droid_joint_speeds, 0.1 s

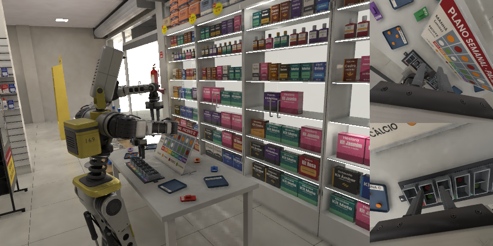R joints 78 -4 -93 91 -102 88 -69, 333 106 64, 0 0 -100, -28 -96 0, 40. L joints 116 27 -99 88 -67 94 -100, 459 100 283, 0 0 -100, 35 -94 0, 28. Torso joints 474. Base. Camera -534 -1210 589, 68 71 -20, 71 -70 -5

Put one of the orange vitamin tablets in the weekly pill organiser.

[0.04, 0.82, 0.05, 0.75, 0.01, 0.03, 0.45, 0.64, -0.13, 0.33, -0.06, 0.34, -0.16, -0.14, -0.10, 0.80, 0.000, 0.000, 0.000, 0.00]
